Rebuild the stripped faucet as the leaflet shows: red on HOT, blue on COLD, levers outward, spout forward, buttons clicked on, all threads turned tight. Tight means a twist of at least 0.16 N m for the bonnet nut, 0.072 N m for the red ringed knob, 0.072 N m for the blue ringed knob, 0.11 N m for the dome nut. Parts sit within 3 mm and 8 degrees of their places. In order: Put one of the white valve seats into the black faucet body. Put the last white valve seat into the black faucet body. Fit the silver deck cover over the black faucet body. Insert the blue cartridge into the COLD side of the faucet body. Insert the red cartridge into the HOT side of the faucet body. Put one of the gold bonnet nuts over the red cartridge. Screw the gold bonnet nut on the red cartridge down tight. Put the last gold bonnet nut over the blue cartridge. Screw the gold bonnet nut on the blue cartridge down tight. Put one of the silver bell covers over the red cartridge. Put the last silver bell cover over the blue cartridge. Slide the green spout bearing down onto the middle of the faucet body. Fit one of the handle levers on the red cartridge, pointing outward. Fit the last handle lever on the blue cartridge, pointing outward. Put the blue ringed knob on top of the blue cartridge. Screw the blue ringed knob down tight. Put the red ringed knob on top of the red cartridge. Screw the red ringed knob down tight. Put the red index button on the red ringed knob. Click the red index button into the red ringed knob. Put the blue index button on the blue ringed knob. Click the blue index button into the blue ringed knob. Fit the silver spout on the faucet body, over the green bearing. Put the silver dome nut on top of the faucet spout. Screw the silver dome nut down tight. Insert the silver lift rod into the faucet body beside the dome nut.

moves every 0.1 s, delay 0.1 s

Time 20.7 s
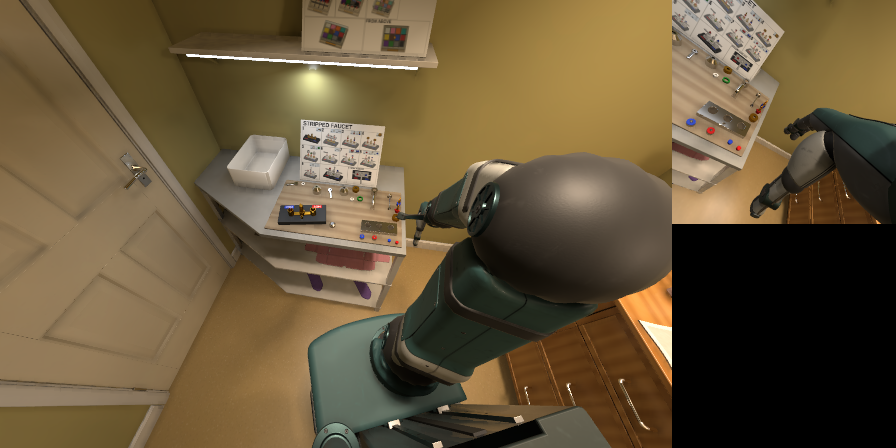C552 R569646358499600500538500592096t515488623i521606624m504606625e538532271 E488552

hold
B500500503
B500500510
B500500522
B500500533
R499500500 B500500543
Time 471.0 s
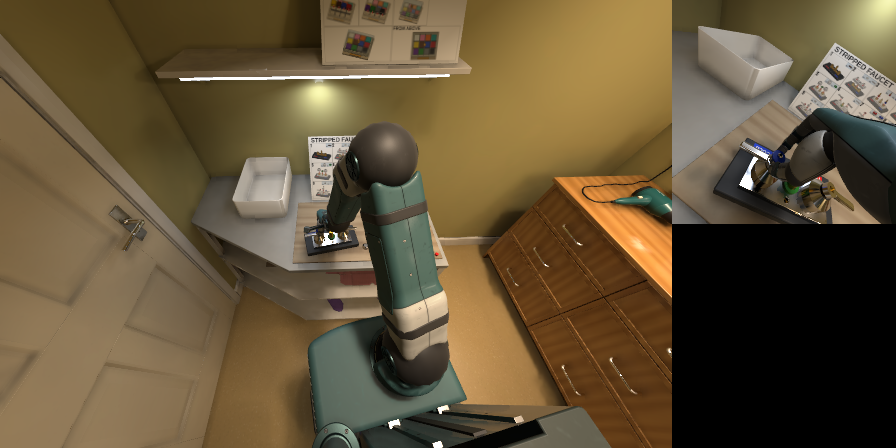C552 R485678380472596501497498600006t515532624i515562625m507544566e517550316 E488552

R506506496512532545500
R505505496513522537500
R503503498507510519500
hold
R501500500501500501500
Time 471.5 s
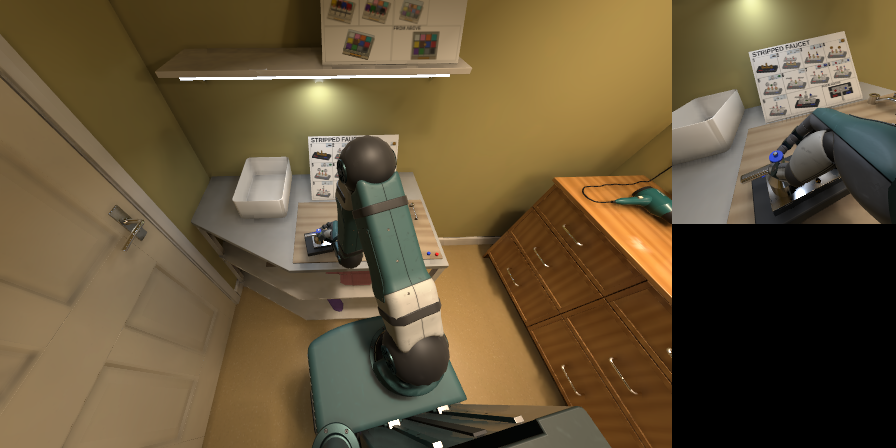C552 R486679379428560536545500589007t515531624i516561625m507544563e514562328 E488552

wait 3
R500500500500500500500t501507498i501495498
Rt500499500i500499500
Rt500498500i500502500
Rt500496500i500504500
Ri500503500
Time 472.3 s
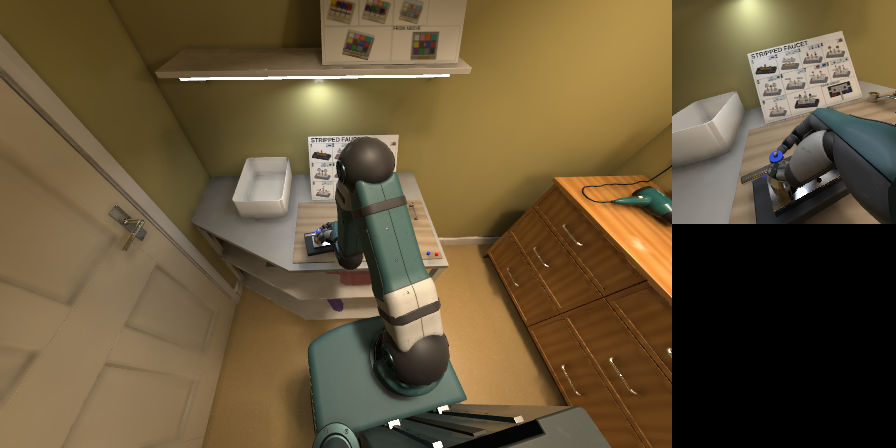C552 R486679379428559537545500589009t515529624i516562625m507544563e514563329 E488552

hold
Rm500499505
Ri499501500m500500506
R498498502496494489500m500501507
R496496505489483470500m500500506
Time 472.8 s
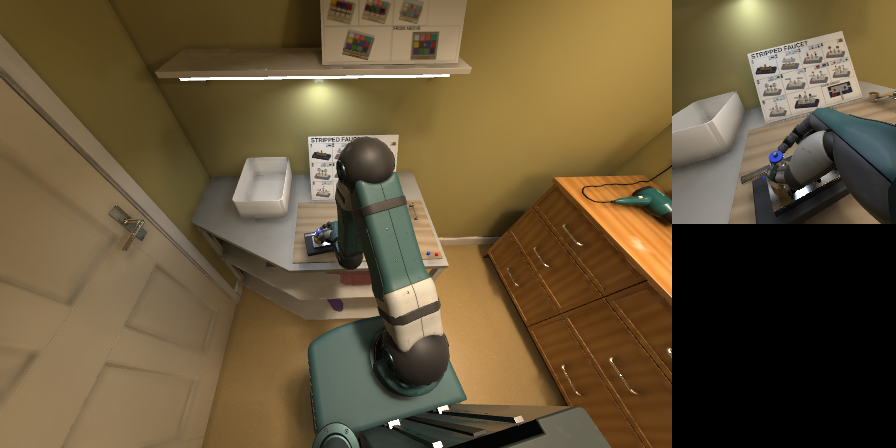C552 R486679379429561536545500589013t515527624i515566625m507543568e514563329 E488552

R495494505488472457500i500501500m500500505
R495494503491464455500
R494496502497458458500
R493497501503454462500
R494498499509452465500
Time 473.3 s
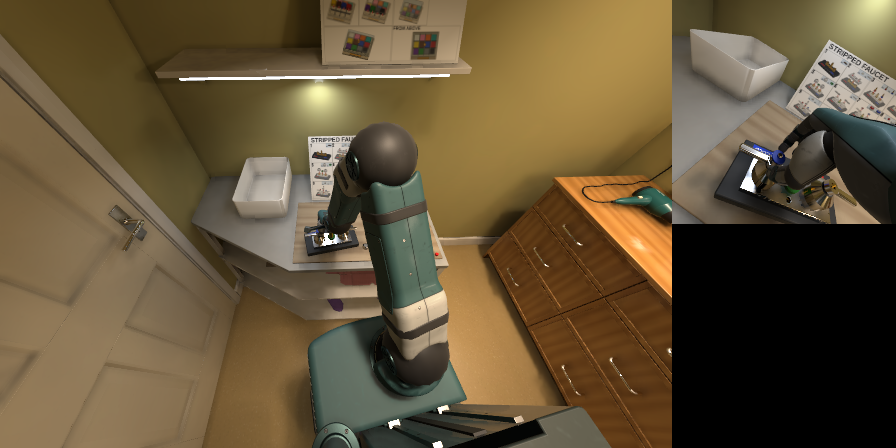C552 R485678380482598499485498599014t515526624i515567625m507544573e517550316 E488552

R494500496515452468500
R495502494521453471500
R496503493528455473500
R498504492535459475500
R500506492541465478500
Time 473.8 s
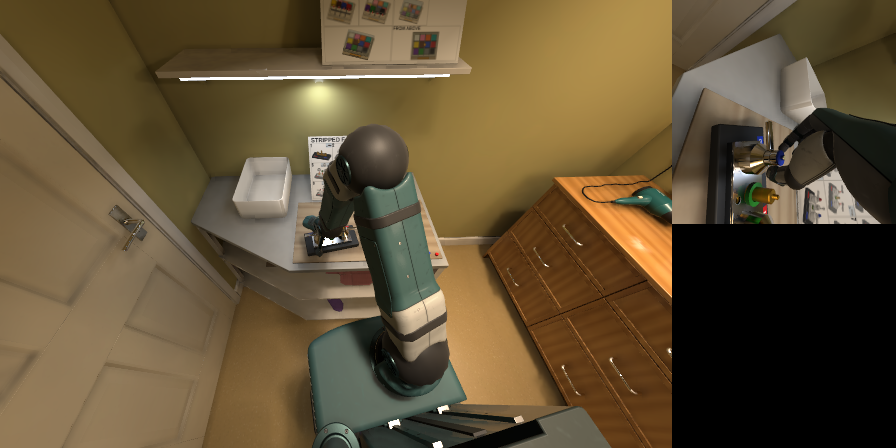C552 R484678380524588541415498553014t515526624i515567625m507544573e514550314 E488552

R500505493536476484500
R500502496520489492500
R500500499506497498500
hold
hold
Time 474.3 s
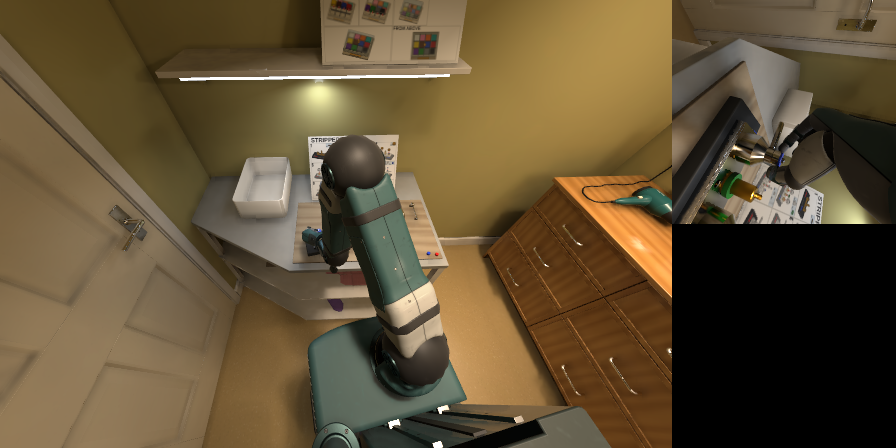C552 R484679379521559578403500526014t515526624i515567625m507544573e508557321 E488552

R500500500498501500500t500505500i500495500
R500500500497501501500
R500500500497502501500t500505500i500495500
R500500500497502501500t500502500i500495500
R500499501495503501500t501502499i501497499
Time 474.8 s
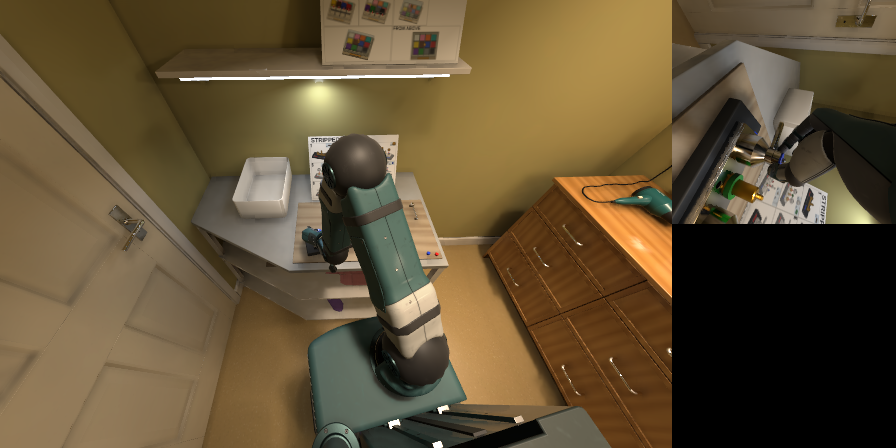C552 R484679379522563575404500528008t515530625i515563626m507544574e509556319 E488552

R500499502490505503500t501507498i501492498m500500498
R500497505478515510500t501512496i502488496m500500497
R500496507467527517500t501512497i502488496m500500497
R502495507465535521500t502513497i502488496m500500497
R503497507469540524500m500500497
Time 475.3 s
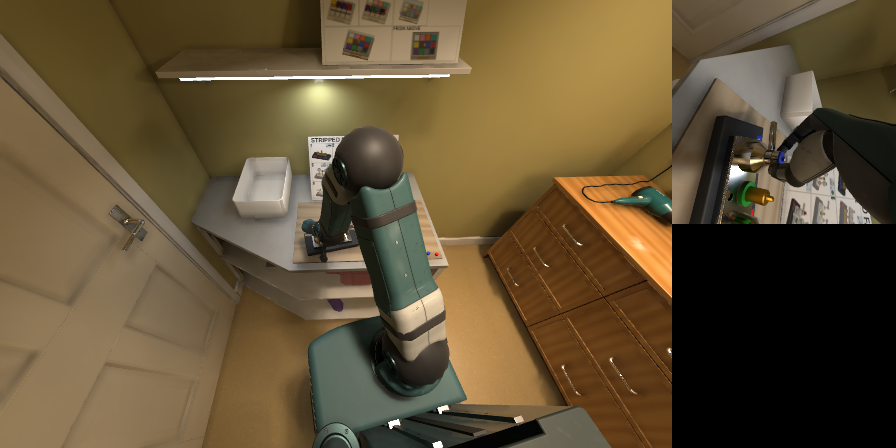C552 R484678380523591534420498560006t515532624i516562625m507544570e514550314 E488552

R504498505475544527500m500500497
R505499504481546529500m500500497
R506500502487546531500
R507501501491545533500m500500497
R507503499497543536500
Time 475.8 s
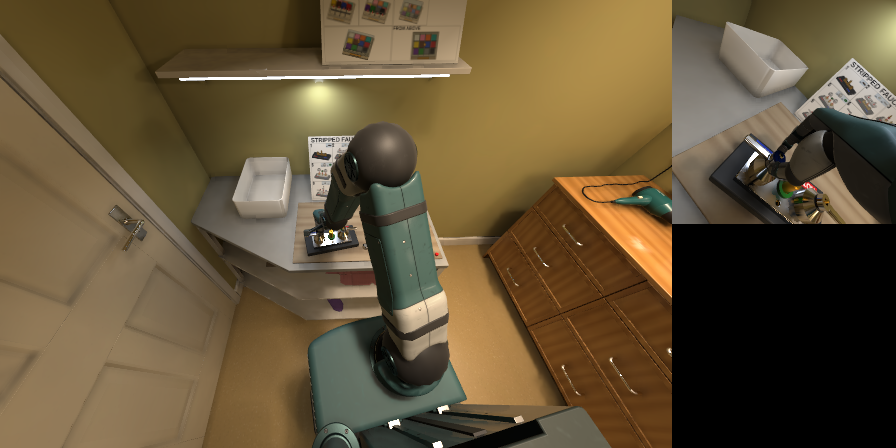C552 R485678380484599499482498598006t515532624i516562625m507544566e517549315 E488552

R507504497503540540500t502512496m500500497
R506505496510535543500
R506506496513528543500
R505504497510516529500
R502502498505506512500
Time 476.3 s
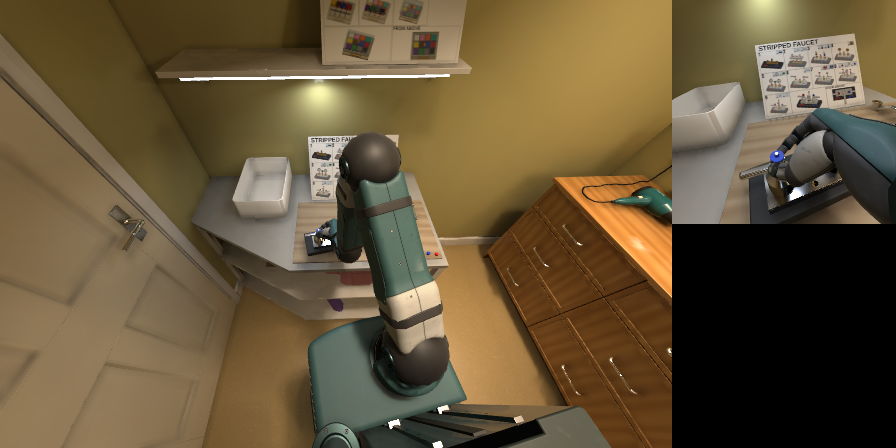C552 R486679379429561535545500590007t515531624i516561625m507544563e515562328 E488552

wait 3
Rt501507498i501494498
Rt500499500i500499500
Rt500498500i500502500
Rt500496500i500504500
Ri500503500
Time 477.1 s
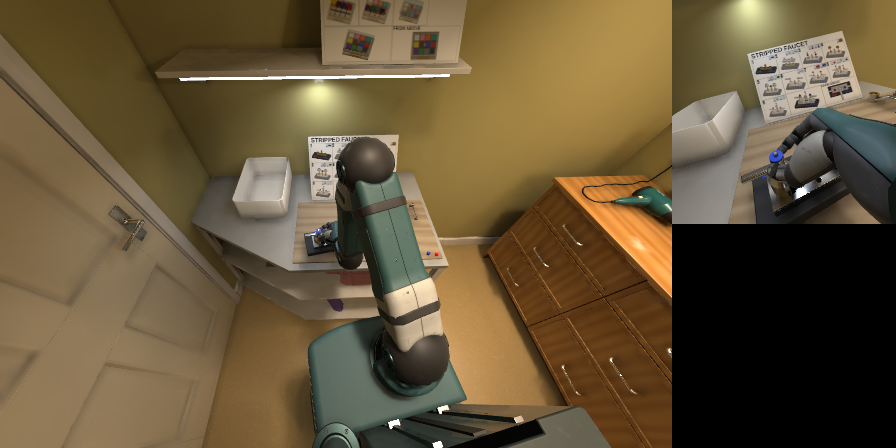C552 R486679379428559537545500589010t515529624i516563625m507544563e514563329 E488552

Rm500500501
Ri500501500m500499505
Ri500501500m500499507
R498498502496495489500i500501500m499499507
R496496505489483470500m499502504
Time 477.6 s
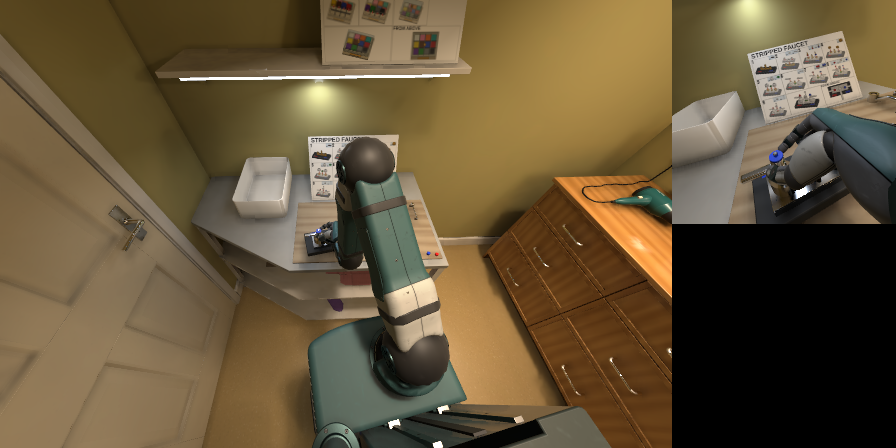C552 R486679379429561536545500589013t515527624i516566625m507543569e514563329 E488552

R495494505488472457500m499501504
R495494504491463455500m500500502
R494496503497458458500m500500502
R494497501503455462500
R494498498509453465500m500500501
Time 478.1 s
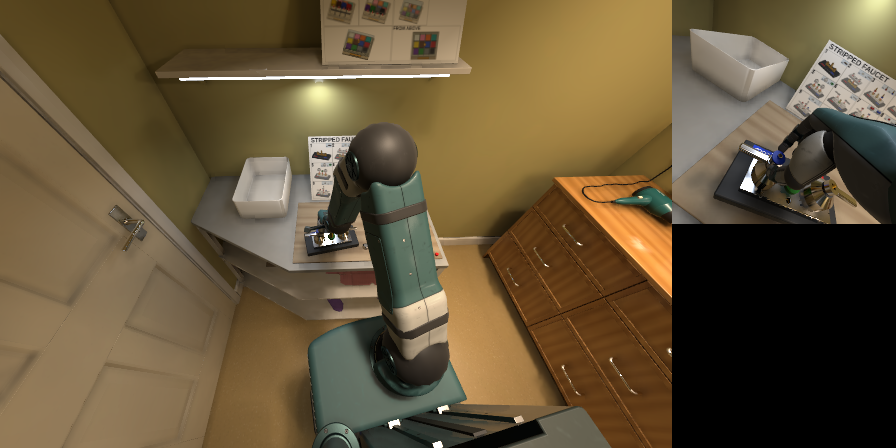C552 R485679380482598499485498599014t515527624i516567625m506543573e517550316 E488552

R494500496515452468500m500500501
R495502495521453470500
R496503493527455473500
R498504492535459475500
R500506491542465478500
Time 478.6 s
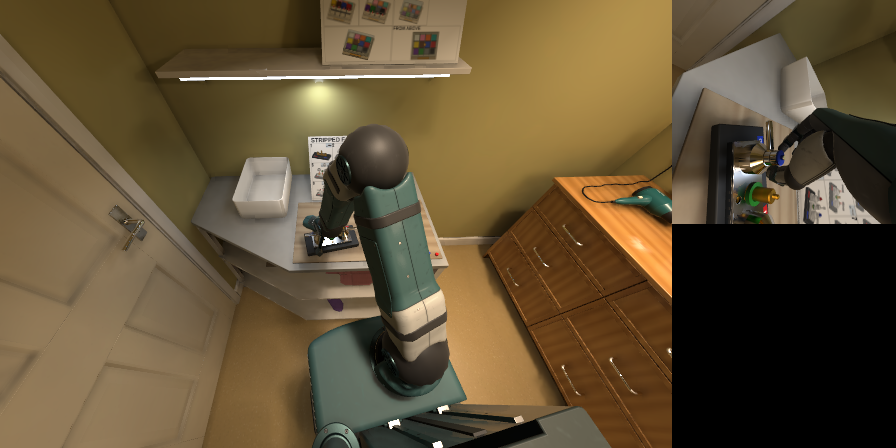C552 R484679380525584549412499547014t515527624i516567625m506543574e512551315 E488552

R500505493536476485500
R500502496519489492500
R500500499
hold
R500501500500500500500
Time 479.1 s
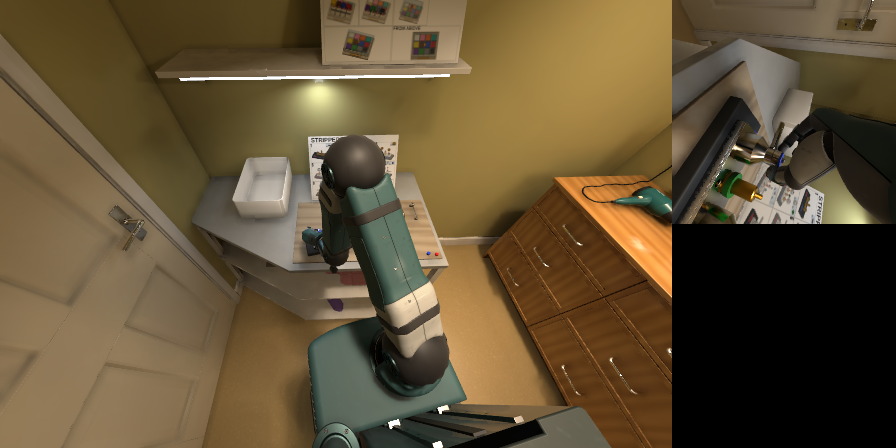C552 R484679379521559578403500526014t515527624i516567625m506543574e508557321 E488552

hold
hold
R501499500499501501500t500504500i500496500
R500499500497501501500
R500499501496502501500t500504500i500495500
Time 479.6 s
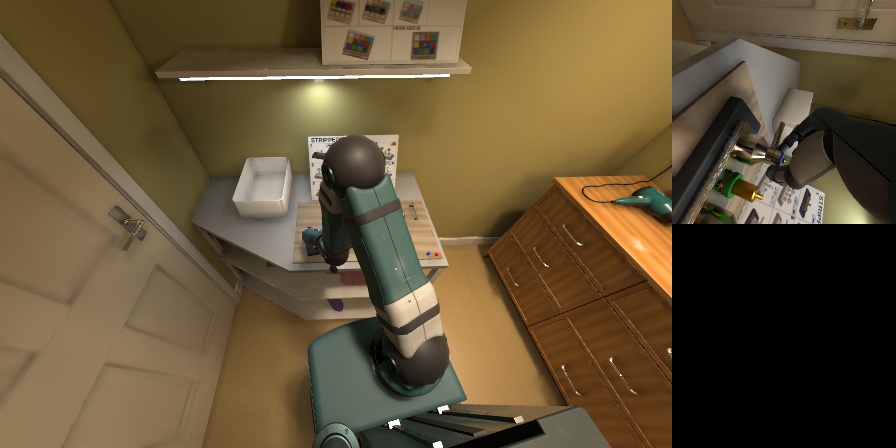C552 R484679379521560577404500527011t515528624i516565625m506543574e508557321 E488552

R500499501496502501500t500504500i500495500
R500499501495502501500t499500500i500499500
R500499502491505503500t500504499i501495498m500500499
R501497505478515510500t500509497i501490496m500500497
R500496507467527517500t501512496i502487496
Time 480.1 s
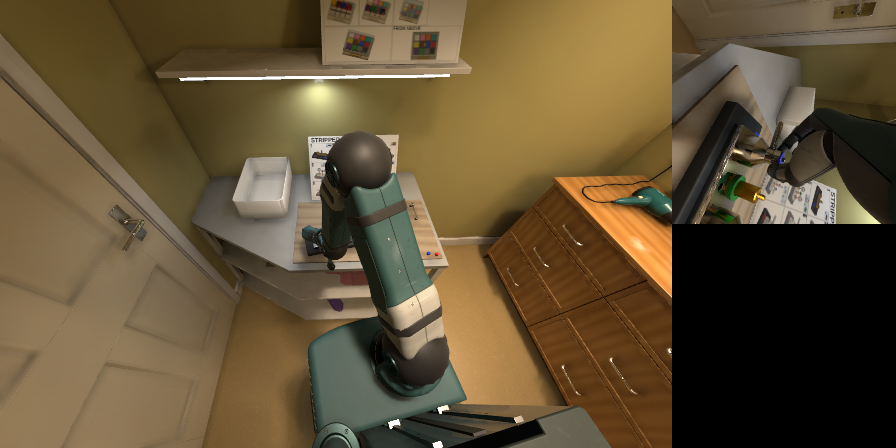C552 R484679379523571567406500534008t515531624i516562625m506544574e510554318 E488552

R501495507465535522500m500500497
R503497507469540524500m500500497
R504498506475544526500m500500497
R505499504481546528500m500500497
R506500502487546531500
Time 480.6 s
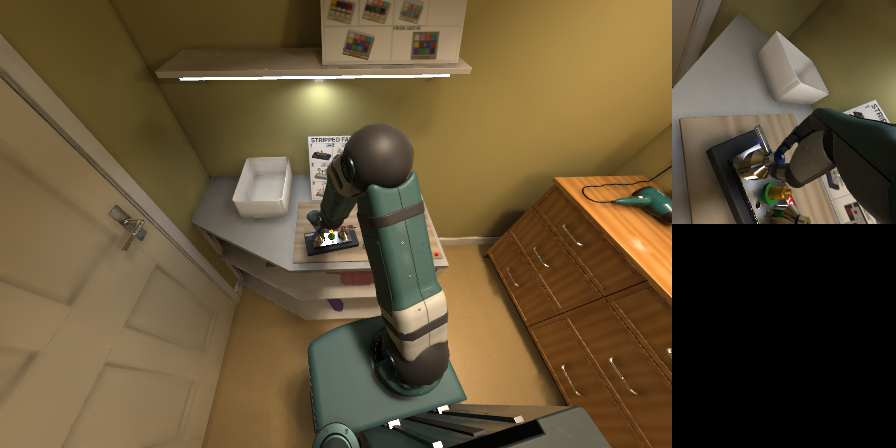C552 R485678380502600502458499591007t515531624i516561625m506544568e516549315 E488552

R507501500492545533500t502512497m500500497
R507502498498543536500
R508503497503540540500t503512497m500500497
R507505496509535544500
R506506496513528543500
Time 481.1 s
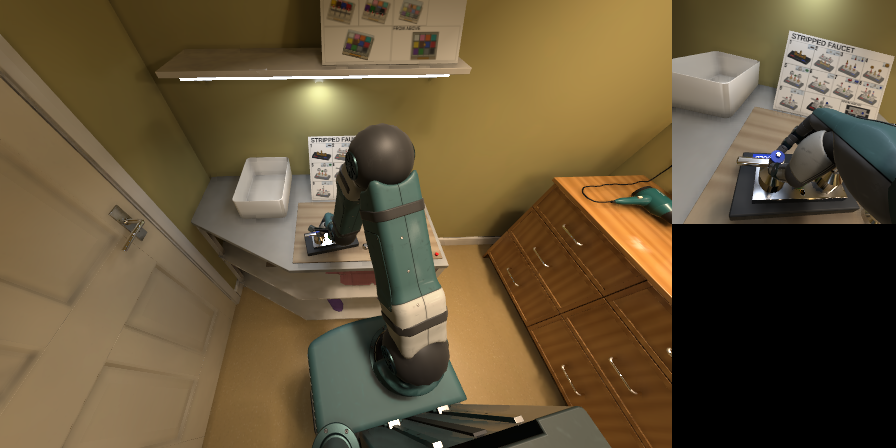C552 R485679380442578521532498595007t515531624i516561625m506544564e516555322 E488552

R504504497510516528500m500501498
R502501499505506511500
R501500500502501502500
hold
hold
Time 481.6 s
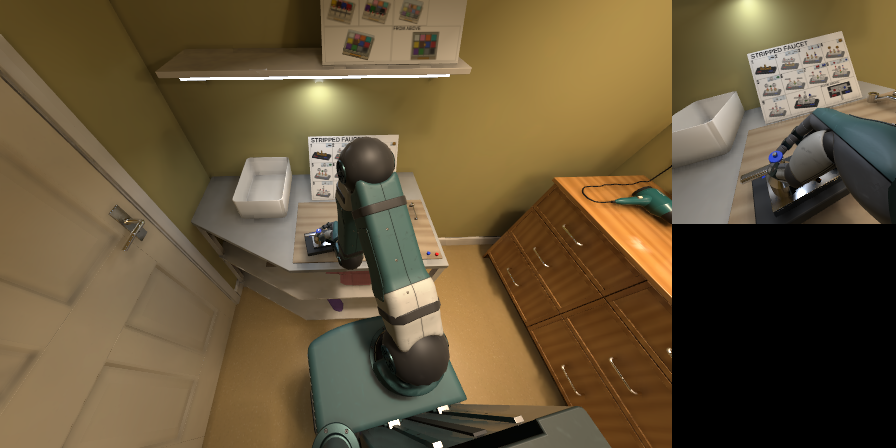C552 R486679380428559537545500589008t516530624i516560625m506545563e514563329 E488552

Rt501510498i500493498
Rt500503499i500497499
Rt500499500i500501500
Rt500497500i500503500
Rt500497500i500503500
hold
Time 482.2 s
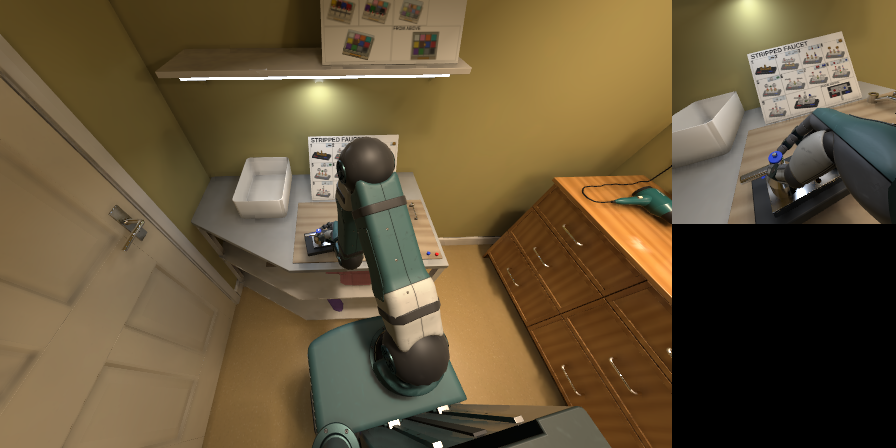C552 R486679380428559537545499589011t515528624i516562625m506545563e514563329 E488552

Rt500499500i500502500m500500501
Ri500502500m500499505
R499499500499498497500i500502500m500498507
R496497503493489480500m500499507
R495495505487477462500i499501500
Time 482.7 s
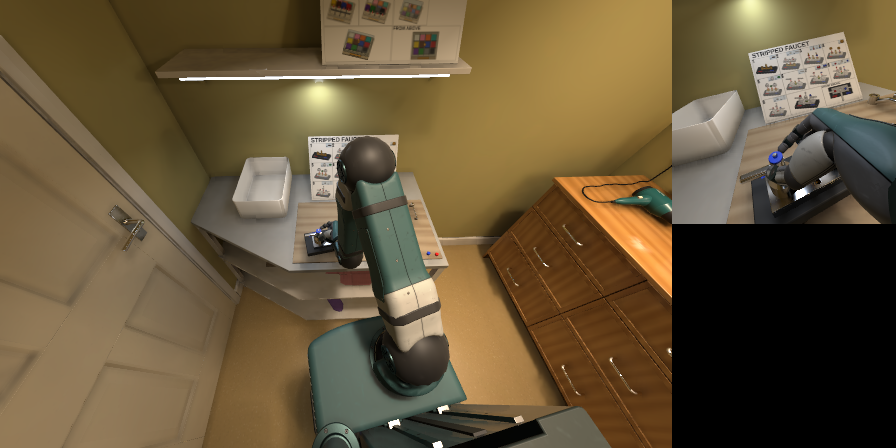C552 R486679380434568530540498592014t515526624i516566625m506543569e515559325 E488552

R495494504488467455500m500501504
R495495503493461456500t500501500m500500502
R493497502500456460500m500500502
R493498499506453463500m500500502
R494499497512452467500
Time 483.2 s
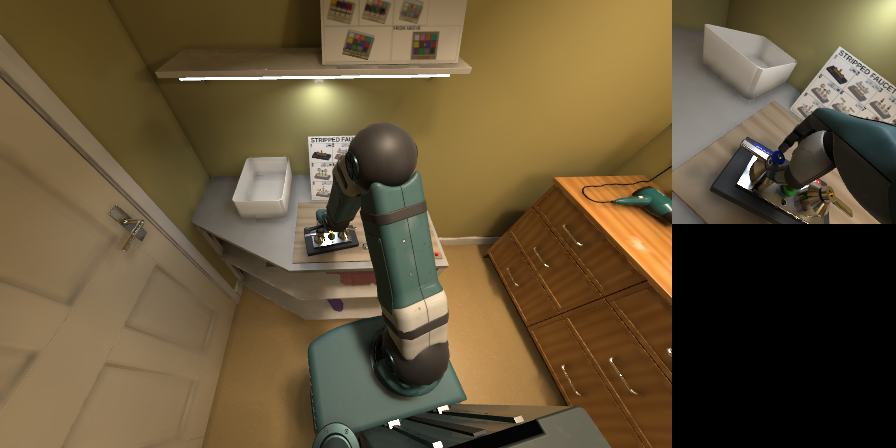C552 R485679380488599499477498597014t515527624i515567625m507543573e517550316 E488552

R495501495518452469500
R496502494525454472500
R497503492531457474500
R499505492538462477500
R499506492541469480500
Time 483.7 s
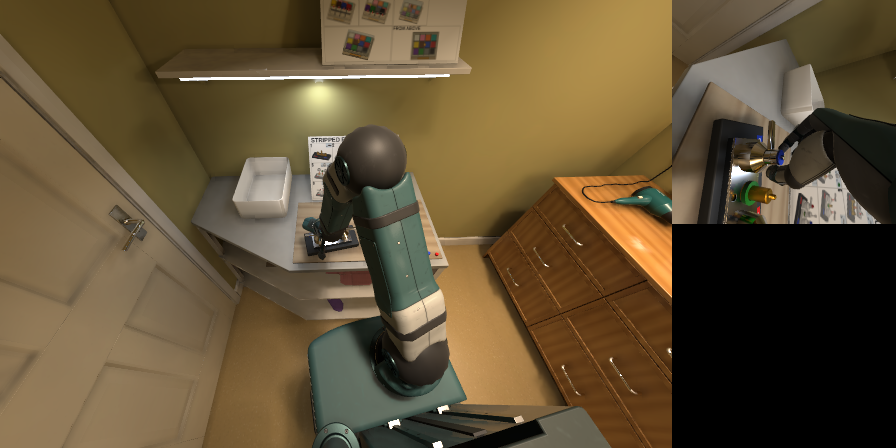C552 R484679380524579557409498541014t515527624i515567625m507543574e512552316 E488552

R500504494528482488500
hold
hold
hold
R500500501499501500500t500505500i500496500
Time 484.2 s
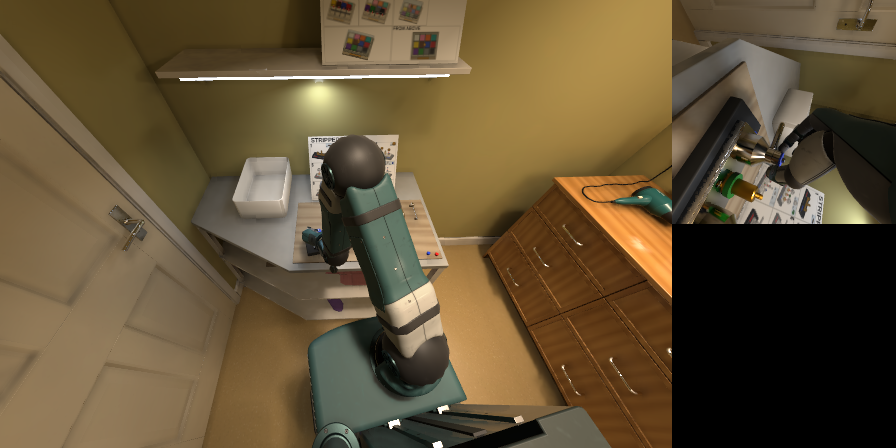C552 R484679379521560577404500526014t515527624i515567625m507543574e508557321 E488552

R500500501498501501500
R500499500497502501500t499505500i500496500
R500499500496502501500t500499500i501495500
R500499501495503501500t500503499i500497499
R500499502491505503500t501508498i501493498m500500498
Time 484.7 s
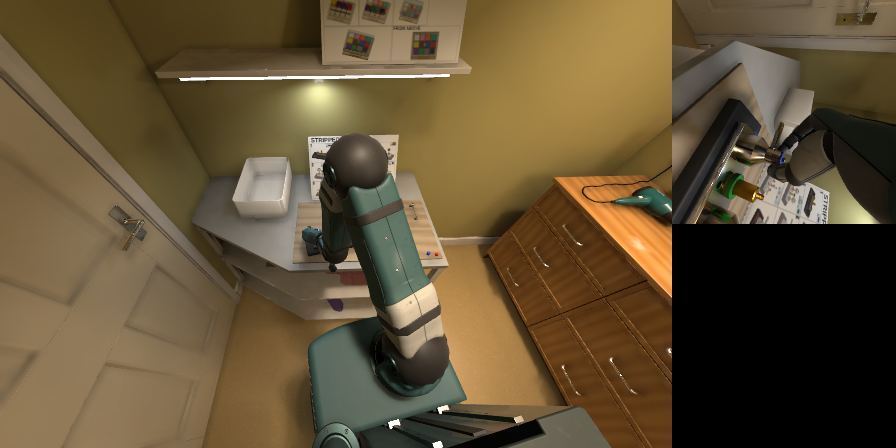C552 R484679379522564574404500528009t515530625i515563626m507543574e509556319 E488552

R500497505478515510500t501513496i501489496m500500497
R500496507466527517500t501513496i502488496m500500497
R501495507465535522500t502513496m500500497
R502497507469540524500m500500497
R504498506475544526500m500500497
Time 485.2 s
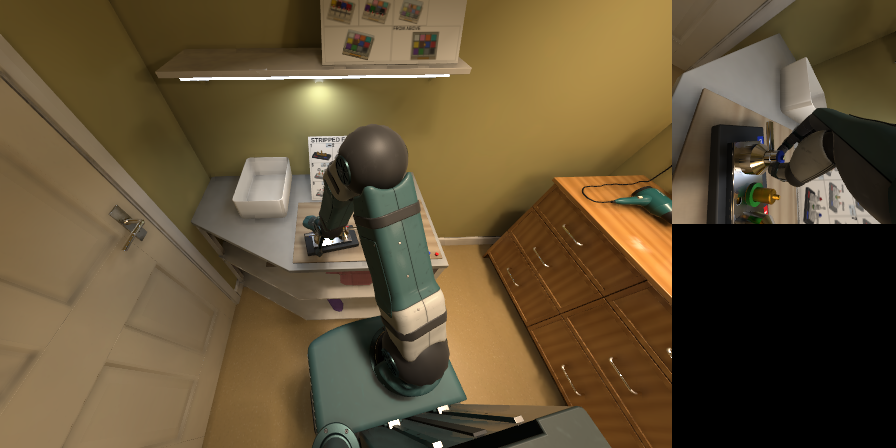C552 R484679380521594527425498566006t515532624i516562625m507544570e514550314 E488552

R505499505481546528500m500500497
R506500502487546531500
R507501501492546533500m500500497
R507502499498543536500
R507503497503540540500m500500497
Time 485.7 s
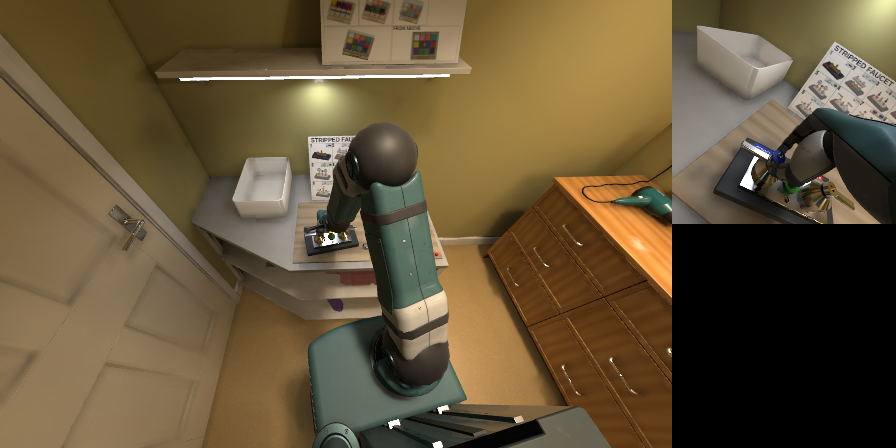C552 R485679380466594503505498600006t515531624i516561625m507544565e517550317 E488552

R507505496509535544500
R506506496513528543500
R505504497510516528500m500501499
R502502499505506511500
R501500500
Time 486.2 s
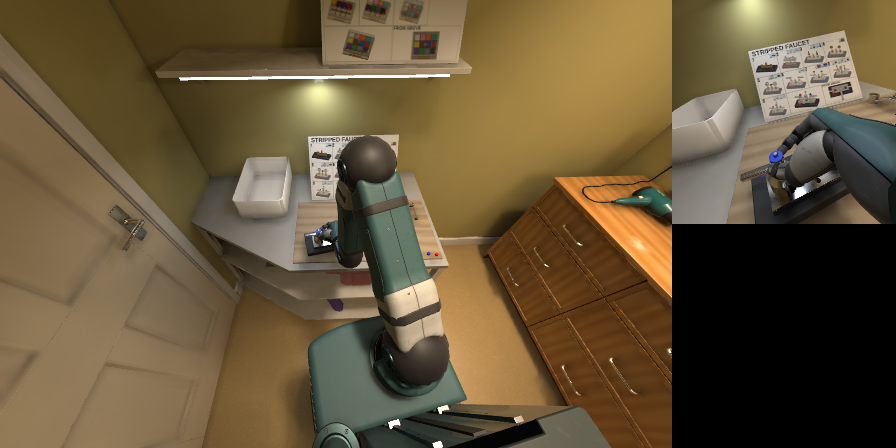C552 R486679379429560536545500589007t515531624i516561625m507544563e515562328 E488552

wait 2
Rt501507499i500495499
Rt500501500i500500501
Rt500498500i500502500
R500500501500500500500t500498500i500503500
Ri500502499
hold
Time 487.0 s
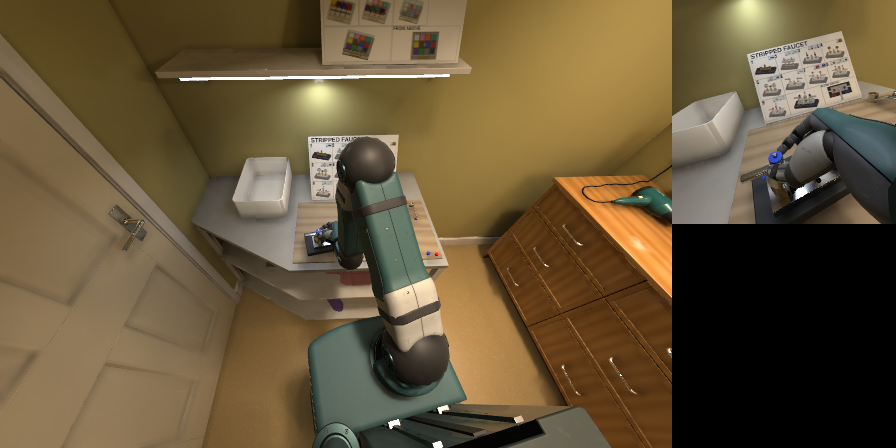C552 R486679380428559537545500589011t515528625i516563625m507545563e514563329 E488552

hold
Rt500500499
R498499501496494489500t501500499
R496497504489483470500
R495494505487472457500
R494493504491463455500
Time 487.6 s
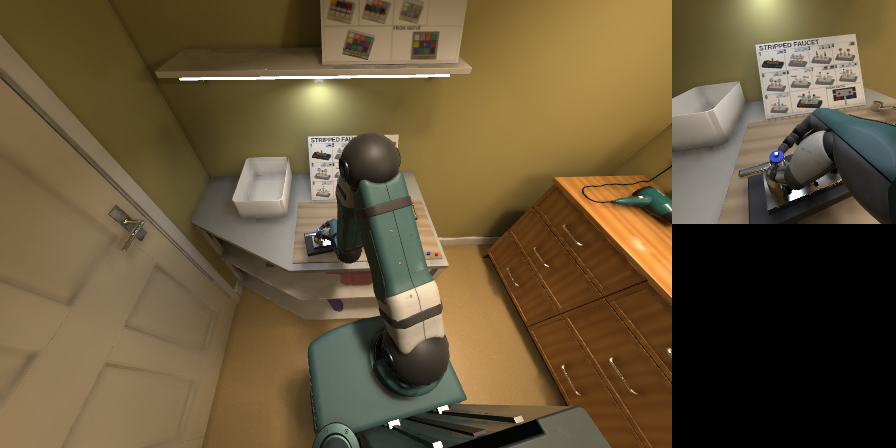C552 R485680380438574525536498593013t515527624i516564624m507545563e516557323 E488552

R494495503497458458500
R494498501503454462500
R494499498509453465500
R494500496515452468500t499500500m500500501
R495501494521453471500i500501501m500499505
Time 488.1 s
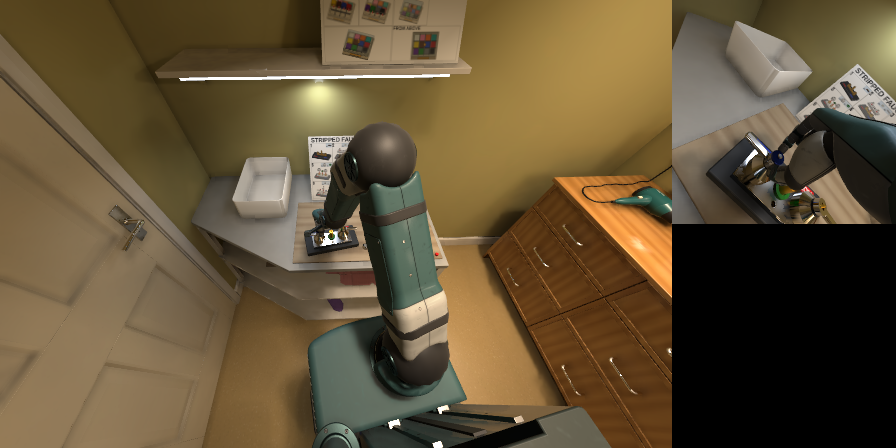C552 R485678380500600502460498592013t516527624i516564624m507545563e516549315 E488552

R496503493528455473500i500502501m500500506
R498505492535459475500t500499501m500500503
R499506492542464478500m500498504
R500504493536475484500i500501500m499498504
R500502496519489492500
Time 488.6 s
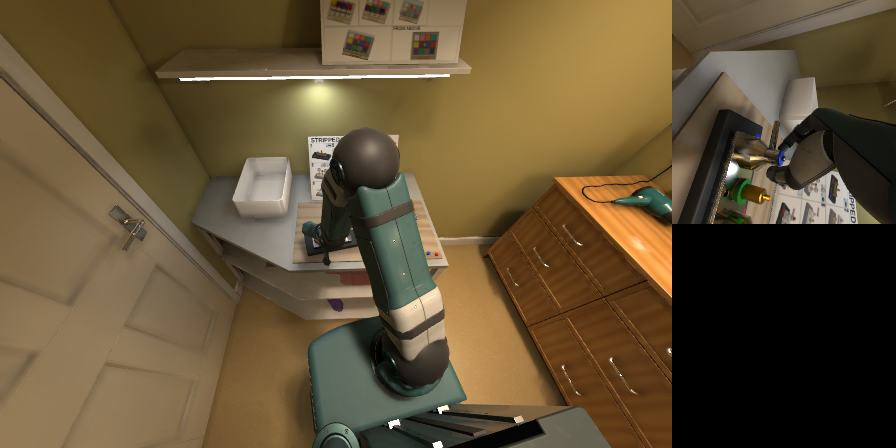C552 R484679379523573564407498536014t515526624i516566625m507544569e510553317 E488552

R500501499506497498500m500500502
Rm500501502
hold
R500499500499500500500t501507500i500495500m500501502
R500499500498501500500
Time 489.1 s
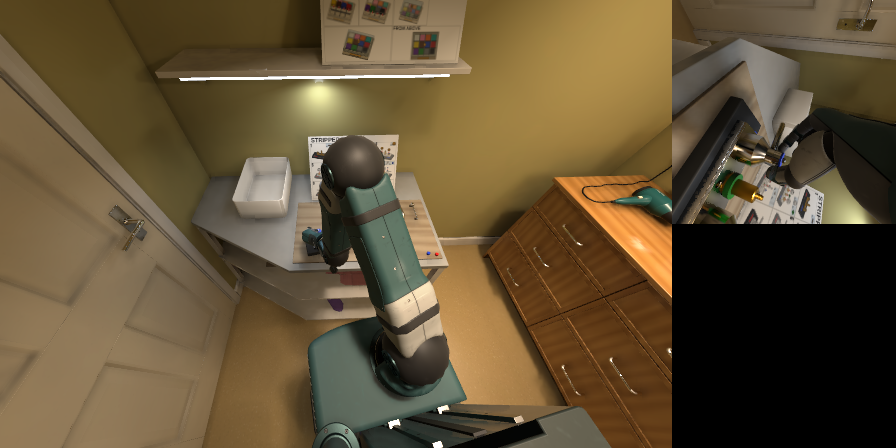C552 R484679379521559578403500526014t515526625i516567625m506543573e508557321 E488552

R500499500497502501500t500506500i500495500
R500500501496502501500t500501499i500495500
R500500501495502501500t500505498i500496499
R500499501494503502500t501510497i501492497m500500497
R501498503485510507500t501515496i502488496
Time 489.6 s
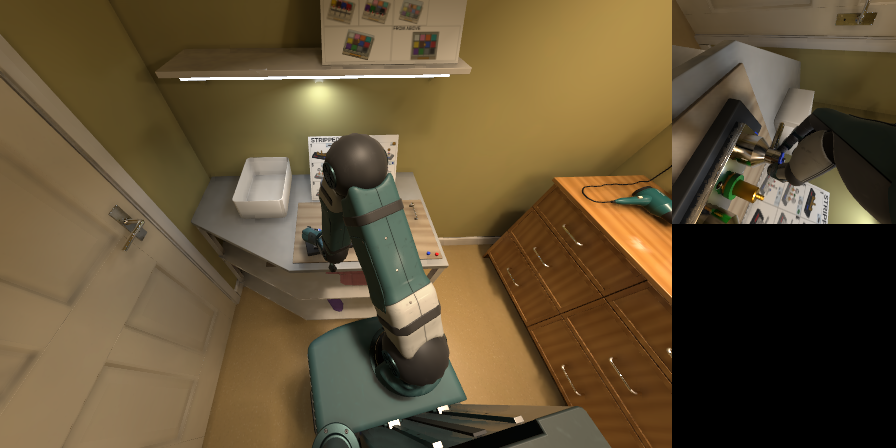C552 R484679379522564574404500528008t515530625i515563626m506543574e509556319 E488552

R500496506471521513500i502488496m500500497
R501495507464531519500t502514496i502488496m500500497
R502496508466538523500m500500497
R503497507473542525500t502513496m500500497
R504498505478545528500
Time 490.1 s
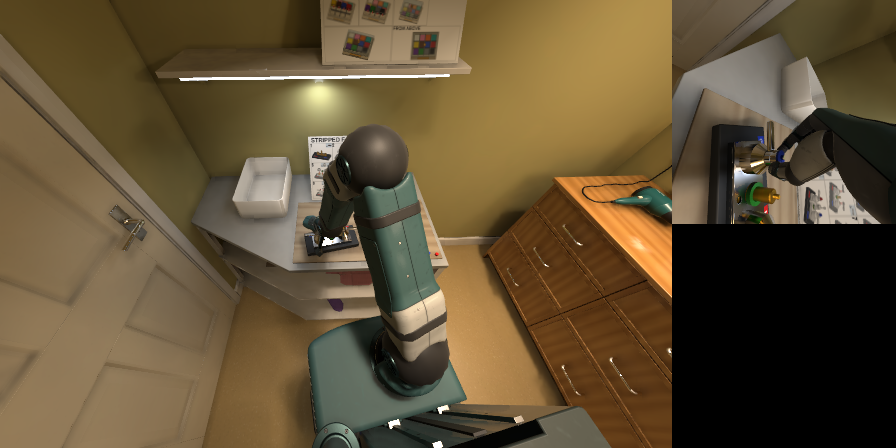C552 R484679380519596520430499571006t515532624i516562625m507544569e515549314 E488552

R505500504484546530500m500500497
R506501502489546532500
R507501500495545535500
R508503498500542538500t503514496m500500497
R507505497506538542500
